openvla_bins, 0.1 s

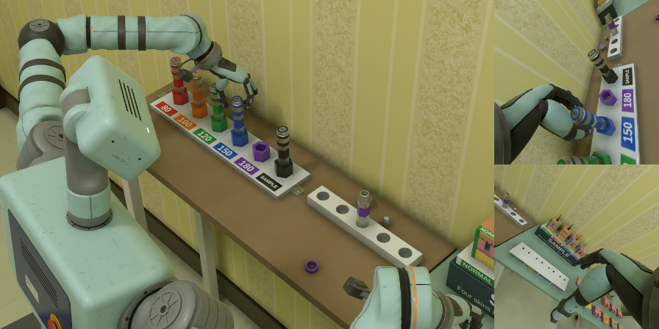R 251 234 1072, 5 74 67, 82 -41 39, 81, tips 13 -10 103, 18 89 104, 3 90 105. L -24 -135 1801, 4 74 67, -100 3 2, 32, tips 12 -17 105, 20 -61 106, 5 -61 105. Base. Camera 1237, -5 -74 -67

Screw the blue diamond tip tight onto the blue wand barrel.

128 128 128 128 128 128 255 128 128 128 128 128 128 128 128 128 128 128 128 127 98 100 102 128 128 128 128 128 128 128 128 128 128 128 128
